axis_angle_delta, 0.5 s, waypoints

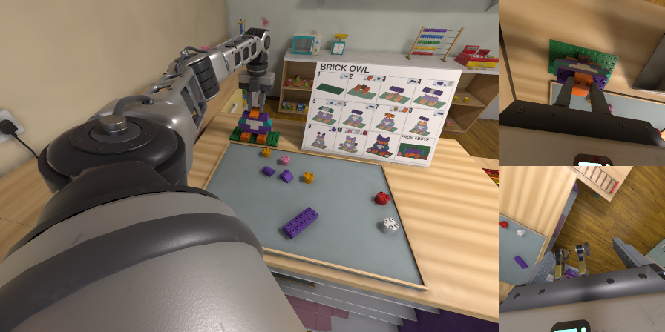R 495 -220 339, 0 0 -100, 0 -100 0, 110. L 432 635 125, -1 -1 -100, 72 -70 0, 30. Base. Head 60 43. Camera 81 72 456, 36 63 -68, 87 -50 0

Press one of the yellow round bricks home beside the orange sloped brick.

right position: 0.0 0.0 0.0
left position: 0.0 0.0 0.4; gripper: 4.4
base: 0.0 0.0 0.0
